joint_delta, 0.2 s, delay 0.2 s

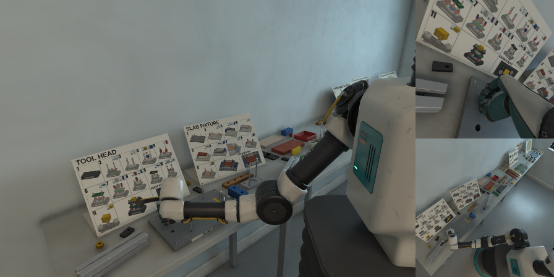R joints 31 1 57 -36 -70 67, 578 -331 38, 2 -5 -100, 50 -87 5, 4, tips 14 35 124, 24 54 125, 6 55 125, -10 43 57, -22 42 51. Torso joints 462. Base. Camera 289 464 664, 14 -93 -35, -99 -13 -4

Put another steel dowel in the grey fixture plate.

R500500500500500500523t500489500i501514501m500514500r500499503l500498503 B500500500
